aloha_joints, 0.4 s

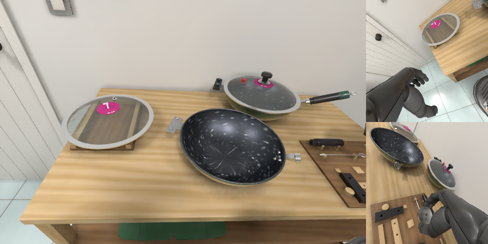R joints 91 123 -72 71 123 -86 -62, 147 -717 136, 0 0 -100, 98 22 0, 42, tips 15 17 124, 23 74 126, 6 75 125, -10 43 56, -22 41 51. L joints 96 55 -52 113 90 -107 36, 420 238 203, -25 9 -97, -91 33 26, 67, tips 15 -6 124, 21 -88 126, 4 -87 125, -12 -88 122, -27 -87 110. Torso joints 206. Base. Head -30 33. Camera 133 -46 462, 65 -42 -64, -50 -87 6
[1.669, 0.962, -0.907, 1.979, 1.574, -1.860, 0.629, 0.69, 0.015, -0.006, 0.124, 0.021, -0.088, 0.126, 0.004, -0.087, 0.125, -0.012, -0.088, 0.122, -0.027, -0.087, 0.110, 1.581, 2.154, -1.258, 1.231, 2.140, -1.498, -1.087, 0.44, 0.015, 0.017, 0.124, 0.023, 0.074, 0.126, 0.006, 0.075, 0.125, -0.010, 0.043, 0.056, -0.022, 0.041, 0.051, 0.206, 0.000, 0.000, 0.000, -0.524, 0.577]

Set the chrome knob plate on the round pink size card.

[1.669, 0.962, -0.907, 1.979, 1.574, -1.860, 0.630, 0.69, 0.015, -0.006, 0.124, 0.021, -0.088, 0.125, 0.004, -0.088, 0.125, -0.012, -0.087, 0.122, -0.028, -0.090, 0.108, 1.486, 2.133, -1.078, 1.400, 2.145, -1.521, -0.833, 0.29, 0.015, 0.025, 0.123, 0.023, 0.070, 0.125, 0.007, 0.070, 0.124, -0.010, 0.042, 0.056, -0.021, 0.041, 0.052, 0.206, 0.000, 0.000, 0.000, -0.523, 0.578]
